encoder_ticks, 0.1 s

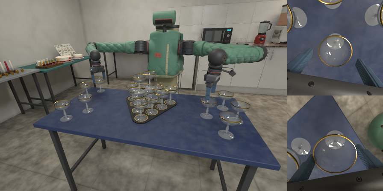R joints 110 87 -112 127 -90 88 -28, 546 -487 826, 0 0 -100, -93 37 0, 94. L joints 89 61 -84 104 -90 94 -68, 758 383 869, 0 0 -100, 93 -37 0, 102. Torso joints 495. Base. Camera 1589 241 1220, -87 -27 -42, -28 96 -3
3301,3037,779,3498,1021,3049,1733,94,3058,2744,1088,3237,1029,3118,1270,102,495,0,0,2048

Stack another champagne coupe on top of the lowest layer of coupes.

3300,3037,779,3499,1020,3048,1733,87,3058,2744,1088,3236,1029,3118,1270,102,495,0,0,2048
